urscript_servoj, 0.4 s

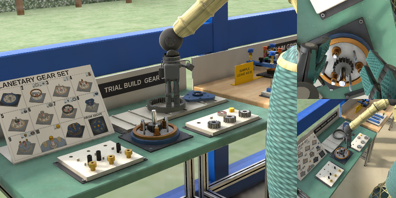R joints 151 21 17 112 -36 -48 -3, 678 -214 145, 1 1 -100, -57 82 1, 64. Torso joints 560. Camera -224 1076 615, 59 -75 -28, -79 -61 -6
servoj([2.6318, 0.3675, 0.3044, 1.9623, -0.6205, -0.8442, -0.0598])
rq_move(109)
set_torso([0.560])

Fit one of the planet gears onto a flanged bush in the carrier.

servoj([2.7266, 0.4736, 0.1726, 2.1359, -0.7563, -0.7736, -0.1622])
rq_move(105)
